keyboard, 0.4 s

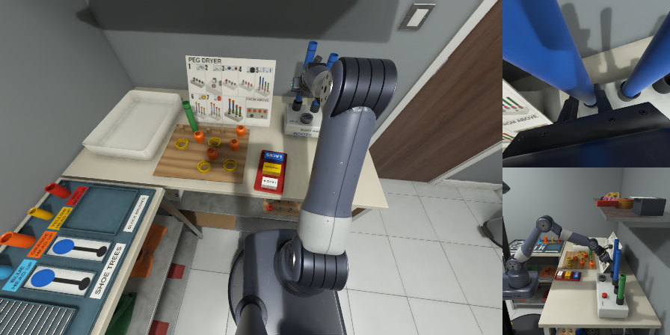R 231 469 742, 8 71 70, 99 0 -11, 31. Base. Head 0 56. Camera 643, 0 83 56, 100 0 0

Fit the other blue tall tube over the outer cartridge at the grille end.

> d1 f7 w1 x5
